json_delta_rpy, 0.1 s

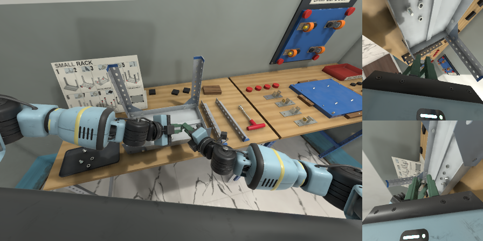R 493 13 126, 77 58 -27, -8 -33 -94, 22. L 495 45 119, 58 -58 -58, 75 10 65, 12. Base. Head 5 49. Camera 141 6 576, 66 5 -75, 8 -100 0

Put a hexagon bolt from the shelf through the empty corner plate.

{"right": {"position": {"x": -4.2, "y": -7.4, "z": 3.6}, "rotation": {"roll": -1.7, "pitch": -1.2, "yaw": -1.0}, "grip": 0.22}, "left": {"grip": 0.00}}
